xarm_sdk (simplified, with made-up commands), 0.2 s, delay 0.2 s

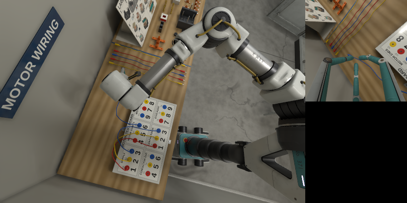R 654 -334 162, 3 -42 -91, -7 90 -42, 20, tips 0 -16 200, 14 9 200, -15 8 200. Base. Camera 565 -60 847, -10 -25 -96, -99 -7 12
arm.set_servo_cartesian([654.1, -333.8, 161.5, -155.0, -0.3, -175.7])
arm.set_gripper_position(99)
arm.move_thumb(0.0, -16.3, 199.7)
arm.move_index(14.0, 8.6, 200.1)
arm.move_middle(-14.6, 8.5, 199.8)
base.move(0.0, 0.0, 0.0)

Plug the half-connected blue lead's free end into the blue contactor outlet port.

arm.set_servo_cartesian([697.5, -389.8, 83.3, -131.1, 0.3, -163.5])
arm.set_gripper_position(100)
arm.move_index(14.1, 8.8, 200.1)
arm.move_middle(-14.8, 9.1, 199.9)
base.move(-0.1, 0.0, 0.0)
